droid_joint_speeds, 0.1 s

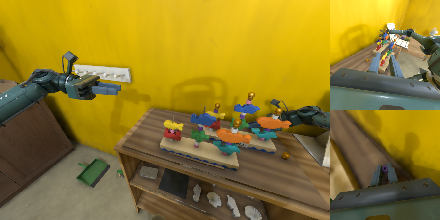R joints 96 74 -111 66 -38 49 -68, 564 -490 31, 58 45 -68, 61 -79 1, 16. L joints 78 56 -59 89 -28 66 -63, 489 147 273, -1 -99 -16, -100 1 -1, 27. Torso joints 278. Base. Camera 119 -5 409, 86 -4 -52, -5 -100 0

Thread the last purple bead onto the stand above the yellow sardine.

[0.62, 0.00, -0.51, 0.06, 0.02, 0.10, 0.14, 0.88, 0.00, 0.00, 0.00, -0.01, 0.00, 0.00, 0.00, 0.75, -0.002, 0.000, 0.000, 0.00]
